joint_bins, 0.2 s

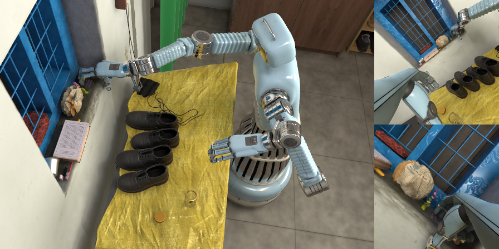R joints 116 14 -68 35 38 -55 59, 855 104 981, 31 0 -95, 95 1 31, 92, tips 16 35 127, 26 143 127, 7 143 127, -9 63 72, -21 60 62. L joints -33 72 109 121 108 -98 15, 307 427 1048, 0 0 -100, -100 0 0, 108, tips 16 -23 126, 25 -155 127, 7 -155 127, -11 -156 122, -28 -156 103. Torso joints 198. Camera 518 1062 2195, -4 -55 -84, -100 -4 7

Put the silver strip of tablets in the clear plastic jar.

125 146 122 161 134 126 133 216 128 128 128 128 128 128 128 128 128 128 128 128 128 128 128 128 128 128 128 128 128 128 255 128 128 128 128 128 128 128 128 128 128 128 128 128 128 128 128
